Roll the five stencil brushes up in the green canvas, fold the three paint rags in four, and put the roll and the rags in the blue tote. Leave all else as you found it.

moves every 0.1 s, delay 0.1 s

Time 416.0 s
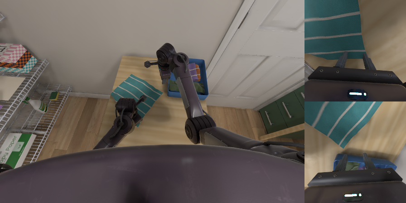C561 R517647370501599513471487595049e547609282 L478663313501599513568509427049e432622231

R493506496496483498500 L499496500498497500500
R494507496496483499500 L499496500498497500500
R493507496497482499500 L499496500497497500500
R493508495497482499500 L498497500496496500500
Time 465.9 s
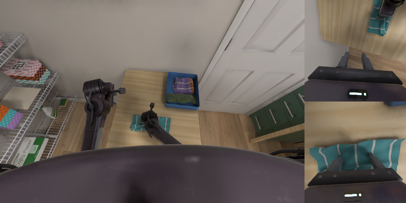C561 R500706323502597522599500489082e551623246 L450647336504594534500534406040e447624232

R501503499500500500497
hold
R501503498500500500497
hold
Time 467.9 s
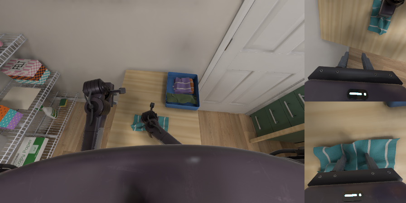C561 R500706323502597523599500490057e552623246 L450647335504594534500534406040e447624231

R501503498499500500497
hold
R501503498500500500497
hold
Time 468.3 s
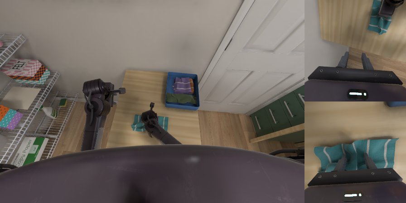C561 R499706324502597522599500490051e551623246 L451647336504594534500534406040e447624231

R502503497500500500497
hold
R501503498500500500497
hold
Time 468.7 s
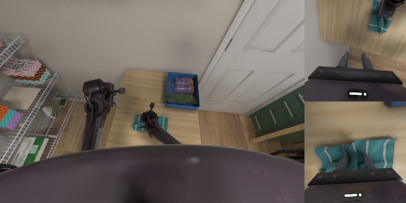C561 R500706323502597523599500490046e552623246 L451647335504594534500534406040e447624231

R501503498499500500497
hold
R501503498500500500497
hold
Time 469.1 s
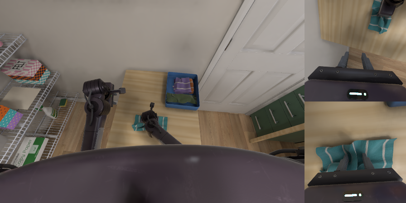C561 R499706324502597523599500490042e551623246 L451647336504594534500534406040e447624231

R502503497500500500497
hold
R501503498500500500497
hold
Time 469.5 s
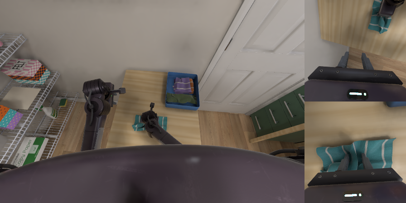C561 R500706323502597523599500490037e552623246 L451647335504594534500534406040e447624231

R501503498499500500497
hold
R501503498500500500497
hold
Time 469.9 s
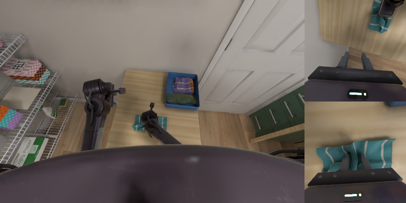C561 R499706324502597522599500490032e551623246 L451647336504594534500534406040e447624231

R502503497500500500497
hold
R501503498499500500497
hold
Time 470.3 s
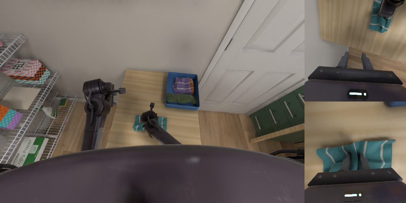C561 R499706324502597523599500489028e551623246 L450647336504594534500534406040e447624231

R501503497500500500497
hold
R502503498500500500497
hold
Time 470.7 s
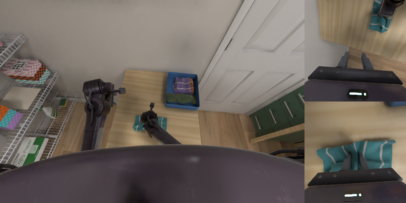C561 R499706324502597523599500489023e552623246 L450647335504594534500534406040e447624231

R501503498499500500497
hold
R502503498500500500497
hold
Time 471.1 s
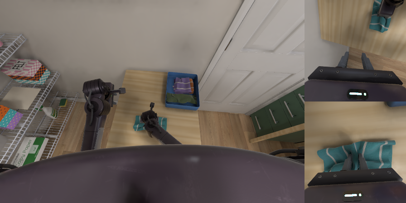C561 R499706324502597523599500490019e551623246 L451647335504594534500534406040e447624231

R502503497500500500497
hold
R502503497500500500497
hold
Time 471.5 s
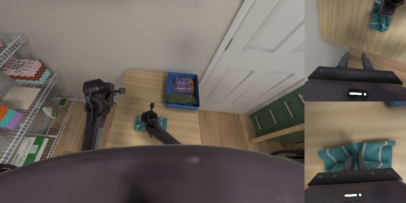C561 R500706323502597523599501489015e552623246 L451647335504594534500534406040e447624231

R501503498499500500497
hold
hold
hold
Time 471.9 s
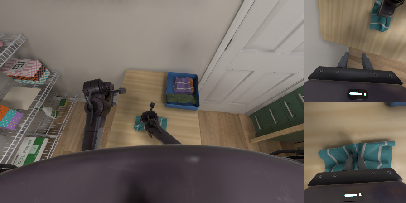C561 R499706324502597523599501489014e551623246 L450647336504594534500534406040e447624231

R502503497500500500497
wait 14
R501502497
hold
hold
hold
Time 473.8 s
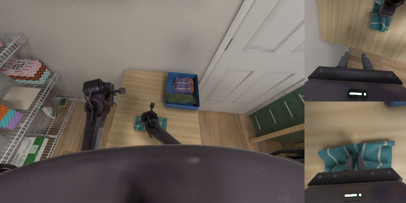C561 R499706323502597523599501489014e552623245 L451647335504594534500534406040e447624231

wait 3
R502501498499500500494
hold
R501501498
R501500498
hold
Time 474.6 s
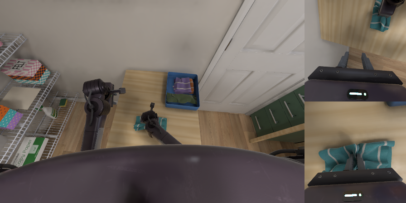C561 R500706323502597522599501489011e552623245 L451647335504594534500534406040e447624231

hold
R501499498500500500496
R501498499
hold
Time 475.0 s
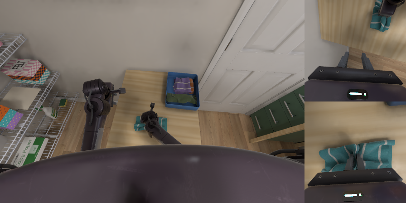C561 R500706323502598522599501489010e552623245 L451647335504594534500534406040e447624231

R501498500
R500498499
R500498499
hold
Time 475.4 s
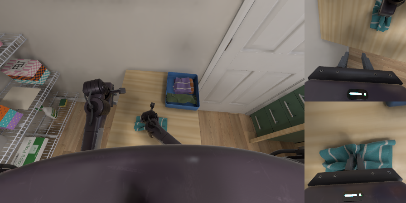C561 R500705323502598522599501489010e552623245 L451647335504594534500534406040e447624231

hold
hold
R501498499
R501496499
R501493499500500500492
